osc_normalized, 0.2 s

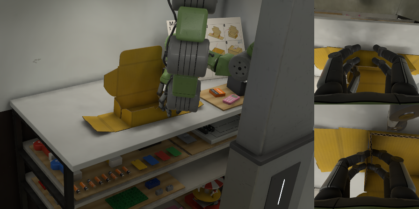R 472 -104 35, 1 -1 -100, -3 100 -1, 0, tips 18 3 141, 18 17 145, -18 6 141, -18 -7 141. L 379 -34 61, 23 2 -97, -3 100 1, 28, tips 18 22 147, 18 -22 146, -18 -25 147, -18 22 147. Base. Camera -706 965 826, 68 -58 -45, -62 -78 8

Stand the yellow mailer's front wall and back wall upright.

[-0.002, 0.000, 0.001, 0.004, -0.006, 0.014, 1.00, 0.000, 0.000, 0.000, 0.000, 0.000, 0.000, 0.000, 0.000, 0.000, 0.000, 0.000, 0.000, -0.056, 0.183, 0.107, -0.045, 0.081, 0.000, 0.55, 0.000, 0.000, 0.000, 0.000, 0.000, 0.000, 0.000, 0.021, -0.002, 0.000, 0.000, 0.000, 0.000, 0.000, 0.000]
